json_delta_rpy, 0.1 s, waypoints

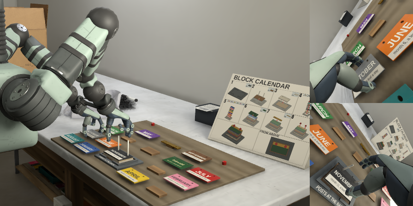R 459 3 95, 2 -3 -100, 100 -1 2, 66, tips 12 0 104, 20 79 105, 5 79 105, -8 34 55. L 508 261 24, 1 0 -100, -100 1 -1, 54, tips 13 -6 104, 20 -73 105, 5 -73 105, -8 -35 49. Base. Camera -303 -1130 566, 61 75 -25, 78 -62 4

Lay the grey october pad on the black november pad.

{"right": {"position": {"x": 16.3, "y": -10.7, "z": 13.8}, "rotation": {"roll": -0.1, "pitch": 0.2, "yaw": 0.0}, "grip": 0.83, "thumb": {"thumb_x": 0.1, "thumb_y": -0.6, "thumb_z": 0.0}, "index": {"index_x": -0.1, "index_y": 0.6, "index_z": -0.1}, "middle": {"middle_x": -0.1, "middle_y": 0.6, "middle_z": 0.0}, "ring": {"ring_x": 0.0, "ring_y": -0.1, "ring_z": 0.6}}, "left": {"position": {"x": -1.0, "y": -2.1, "z": 10.8}, "grip": 0.51, "thumb": {"thumb_x": 0.4, "thumb_y": -6.9, "thumb_z": -0.1}, "index": {"index_x": -0.2, "index_y": 3.7, "index_z": 0.0}, "middle": {"middle_x": -0.1, "middle_y": 3.8, "middle_z": -0.3}, "ring": {"ring_x": 0.0, "ring_y": 0.0, "ring_z": -0.1}}}
